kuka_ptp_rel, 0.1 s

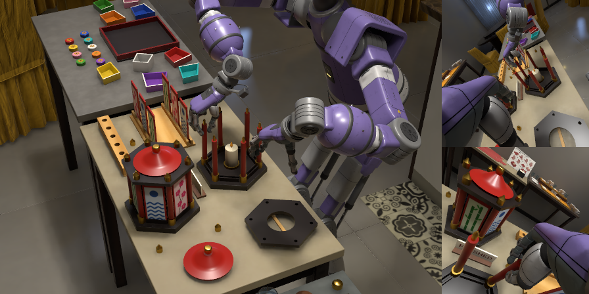R joints 127 12 -116 111 57 -79 117, 483 24 112, 2 -1 -100, 99 -17 2, 12, tips 15 31 125, 24 57 125, 6 59 126, -10 43 56. L joints 50 67 2 99 103 -99 -48, 415 364 223, 0 0 -100, -36 93 0, 96, tips 15 12 123, 21 -106 124, 4 -106 125, -13 -107 122. Torso joints 446. Base. Camera 1036 1502 1270, -30 -73 -61, -92 39 -2

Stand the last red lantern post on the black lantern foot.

R: GRIP(24.4)
R: SET_thumb({thumb_x -0.1, thumb_y -3.1, thumb_z 0.0})
R: SET_index({index_x 0.0, index_y 4.6, index_z 0.0})
R: SET_middle({middle_x 0.0, middle_y 4.6, middle_z 0.0})
R: SET_ring({ring_x 0.0, ring_y -0.5, ring_z 2.5})
